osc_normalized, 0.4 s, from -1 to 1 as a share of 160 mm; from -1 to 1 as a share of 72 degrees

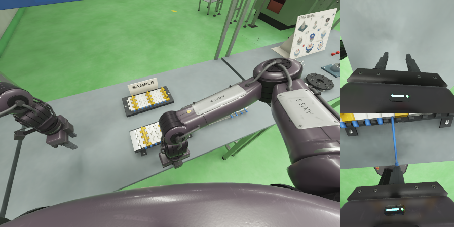R 284 -34 55, 1 -1 -100, 30 -95 1, 0. L 394 397 112, 0 0 -100, 95 32 0, 50. Base. Camera 126 -4 665, 56 -5 -83, -8 -100 0

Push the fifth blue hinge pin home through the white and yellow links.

[0.240, 0.074, -0.001, 0.000, 0.000, 0.000, 0.99, -0.002, 0.000, 0.001, 0.000, 0.000, 0.000, 0.09, 0.000, 0.000, 0.000]
